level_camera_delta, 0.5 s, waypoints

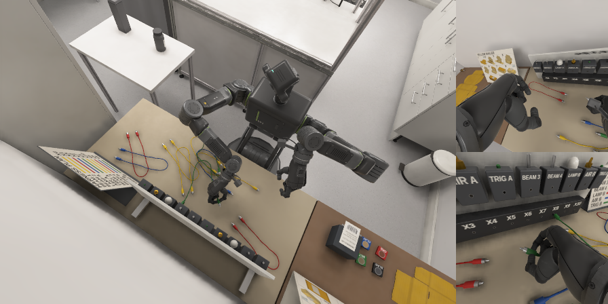R 49 1055 238, 18 85 -49, -95 2 -32, 1, tips 17 35 105, 19 57 107, 7 45 63, -10 42 56, -22 42 51. L 270 780 248, -28 96 -2, -7 0 100, 19, tips 17 -23 106, 17 -70 107, 6 -44 74, -10 -40 66, -21 -39 59. Base. Camera 1105, 8 89 44, 100 -9 0

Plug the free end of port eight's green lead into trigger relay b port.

R372434603509555495499t502518489i504483489m500500500r500500500l501500500 L500500500500500500500t500500500i500499500m500500500r500500500l500500500 B500500500
